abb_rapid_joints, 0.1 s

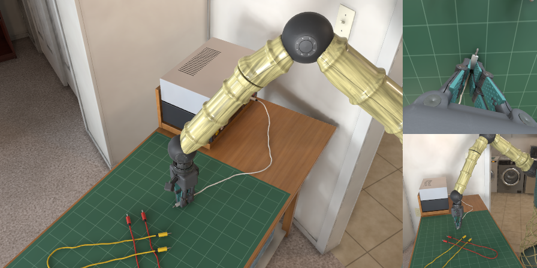R joints 128 10 3 94 -16 -34 -40, 795 -287 18, 0 0 -100, 73 -68 0, 10. Torso joints 591. Camera 599 560 1105, 12 -73 -68, -99 -16 0
MoveAbsJ [128.0,10.4,3.2,94.5,-16.0,-34.3,-39.8], vmax, fine, tool0;
g_MoveTo 10.4;
Set_torso [591.4];

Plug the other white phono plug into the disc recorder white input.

MoveAbsJ [128.1,10.5,3.2,94.4,-16.0,-34.6,-39.9], vmax, fine, tool0;
g_MoveTo 0.3;
